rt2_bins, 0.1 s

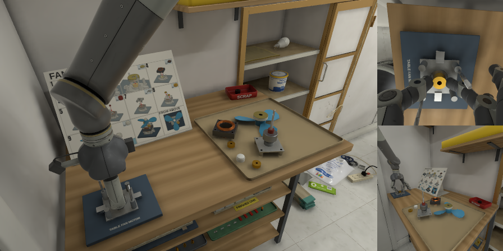R 544 491 48, 4 1 -100, 100 1 4, 21, tips 0 -24 175, 30 95 177, 0 20 178, -30 94 176. Base. Camera 117 463 488, 78 -32 -55, -41 -91 -5

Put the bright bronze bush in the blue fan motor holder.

0 128 128 128 128 128 128 245 128 128 128 128 128 128 128 128 128 128 128 128 128 128 128
